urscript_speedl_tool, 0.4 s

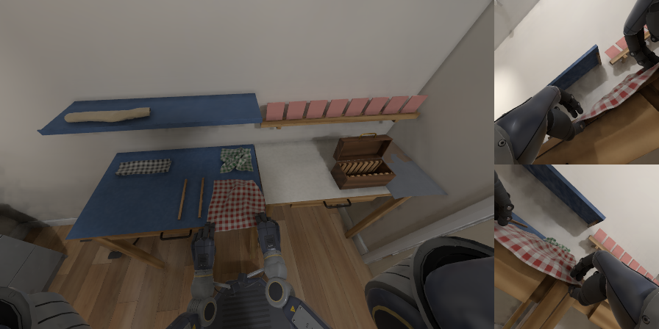R 51 642 257, -7 70 71, -10 -72 69, 15, tips 15 33 124, 24 64 126, 6 64 125, -10 40 66, -22 39 59. L -137 640 233, -8 41 91, 1 91 -41, 13, tips 15 -33 124, 23 -61 125, 6 -61 126, -10 -40 66, -22 -40 59. Base. Head -6 49. Camera 1442, 0 75 66, 100 0 0

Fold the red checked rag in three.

speedl(in_tool([0.000, -0.009, -0.006, -0.57, -0.02, 0.00]), a=5) # right
rq_move(226) # right
set_thumb([0.001, 0.009, 0.000]) # right
set_index([-0.002, -0.007, -0.003]) # right
set_middle([0.000, -0.003, -0.004]) # right
set_ring([0.000, 0.000, 0.001]) # right
set_little([0.002, 0.000, 0.000]) # right
speedl(in_tool([0.000, 0.000, 0.000, 0.00, 0.00, 0.00]), a=5) # left
rq_move(221) # left
set_thumb([0.000, 0.000, 0.000]) # left
set_index([0.000, 0.000, 0.000]) # left
set_middle([0.000, 0.000, 0.000]) # left
set_ring([0.000, 0.000, 0.000]) # left
set_little([0.000, 0.000, 0.000]) # left
set_base([0.000, 0.000, 0.000])
set_head([0.00, 0.00])
